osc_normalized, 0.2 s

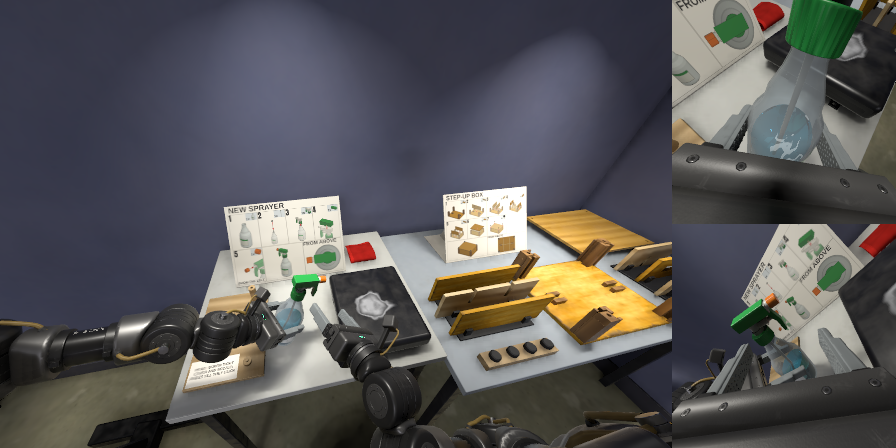R 441 -76 1021, 93 30 -19, 11 -74 -66, 84. L 510 22 930, 44 -66 -61, -88 -46 -13, 76. Base. Camera 136 -20 1505, 79 -18 -58, -23 -97 0

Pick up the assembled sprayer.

[0.000, 0.000, 0.000, 0.000, 0.000, 0.000, -0.52, 0.019, 0.020, 0.019, 0.181, 0.037, -0.116, -0.24, 0.000, 0.000, 0.000]
